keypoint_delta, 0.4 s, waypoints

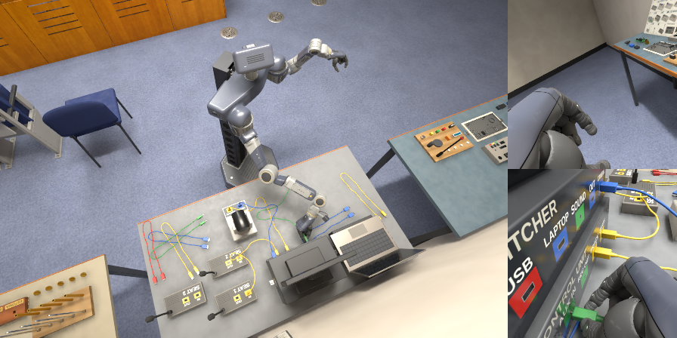R 285 1435 259, 21 81 -55, -94 0 -35, 0, tips 13 37 123, 16 58 126, 7 45 63, -10 43 56, -22 42 51. L 538 1160 1234, 43 88 -20, -87 34 -36, 19, tips 15 -23 124, 15 -71 126, 6 -44 74, -10 -40 66, -21 -39 60. Base. Camera 1477, 0 90 43, 100 0 0

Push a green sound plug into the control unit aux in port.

R508501489504498500504498500t506526488i506471486m500500501r500500500l500500500 L502500498503499502495502499t501499500i500501500m500500500r500499500l500500499 B500500500
